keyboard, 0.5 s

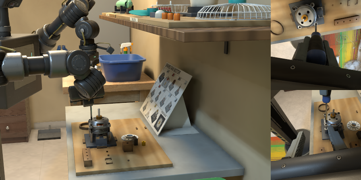R -185 318 1254, -23 47 85, 95 -7 29, 52. L -180 292 1395, 0 100 0, -22 0 -97, 29. Base. Camera 558, 0 22 97, 100 1 0

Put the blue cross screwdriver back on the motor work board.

L> a12 r2 w7 k4 q28 l2 x28
